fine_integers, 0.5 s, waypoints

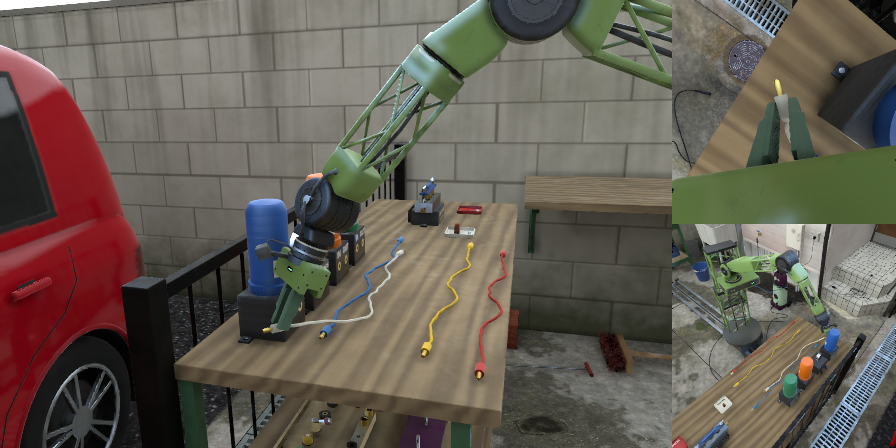R 1044 362 58, 27 32 -91, 87 -47 10, 13. Base. Camera 448 1116 492, 51 -82 -24, -85 -52 -3
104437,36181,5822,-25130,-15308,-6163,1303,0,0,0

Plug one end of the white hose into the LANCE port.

101015,22671,10066,-27205,-9627,-6311,8,11,3,4
